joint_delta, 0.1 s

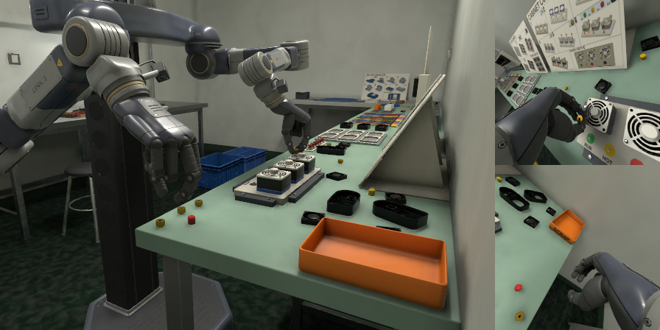R joints 84 60 -61 104 61 -86 4, 450 -416 99, 0 0 -100, 100 0 0, 23, tips 15 28 124, 24 66 126, 6 66 125, -10 40 66, -22 39 59. L joints 15 94 -98 101 65 -106 131, 461 83 69, 0 0 -100, -67 -74 0, 7, tips 15 -36 124, 24 -58 125, 6 -57 124, -10 -40 63, -21 -39 57. Torso joints 477. Base. Camera 775 -791 267, -45 85 -26, 88 47 0

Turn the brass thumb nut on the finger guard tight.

R500501501501501499501501t500500500i500500500m500500500r500500500l500500501 L544535478558476592403493t500492498i499507497m500503499r500500498l501499497 B500500500
